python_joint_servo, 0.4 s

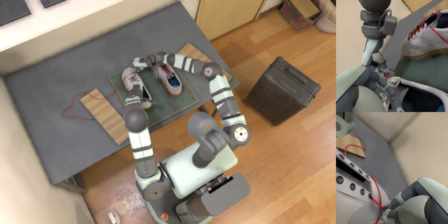R joints 106 14 40 64 -1 -18 -58, 669 -35 844, 11 21 -97, 66 71 23, 0, tips 12 35 105, 15 42 105, 5 37 56, -8 35 50. L joints 140 -9 15 108 -7 13 -10, 539 11 877, 10 -9 -99, -87 47 -14, 0, tips 15 -30 91, 16 -48 92, 5 -36 63, -8 -34 56. Torso joints 638. Base. Camera -30 280 2260, 27 -23 -94, -51 -86 6
right.servo_j([1.843, 0.251, 0.704, 1.115, -0.014, -0.311, -1.015])
right.gripper.move(0.000)
right.move_thumb(0.012, 0.035, 0.105)
right.move_index(0.015, 0.042, 0.105)
right.move_middle(0.005, 0.037, 0.056)
right.move_ring(-0.008, 0.035, 0.050)
left.servo_j([2.446, -0.162, 0.266, 1.892, -0.126, 0.228, -0.176])
left.gripper.move(0.000)
left.move_thumb(0.015, -0.030, 0.091)
left.move_index(0.016, -0.048, 0.092)
left.move_middle(0.005, -0.036, 0.063)
left.move_ring(-0.008, -0.034, 0.056)
torso.move(0.638)
base.move(0.000, 0.000, 0.000)

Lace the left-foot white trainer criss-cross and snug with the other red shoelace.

right.servo_j([1.856, 0.253, 0.705, 1.148, -0.009, -0.287, -1.010])
right.move_thumb(0.014, 0.043, 0.103)
right.move_index(0.015, 0.036, 0.103)
left.servo_j([2.403, -0.171, 0.264, 1.911, -0.123, 0.289, -0.184])
left.move_middle(0.005, -0.036, 0.062)
left.move_ring(-0.008, -0.033, 0.055)
